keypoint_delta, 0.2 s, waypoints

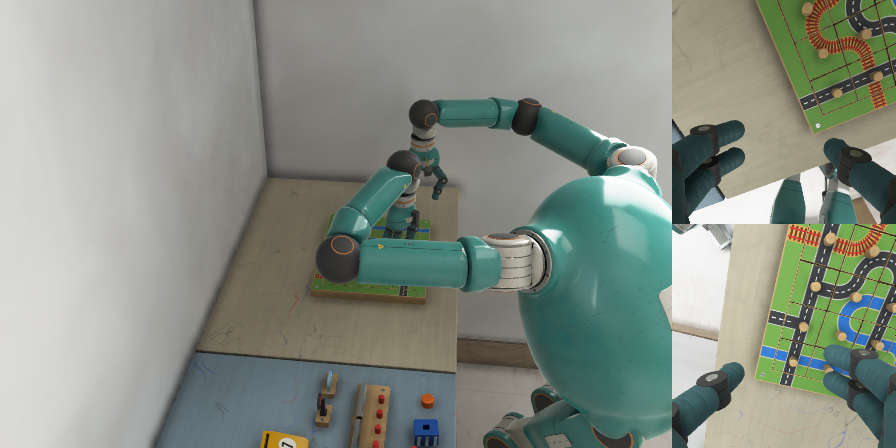R 197 1046 1658, 1 100 0, -99 1 -16, 60, tips 0 -39 145, 12 38 146, -12 38 146. L 124 1044 1403, -1 100 -1, 57 1 82, 60, tips 0 39 145, 12 -38 147, -12 -38 146. Base. Camera 1199, -1 56 83, 100 2 0

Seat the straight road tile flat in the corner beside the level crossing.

done
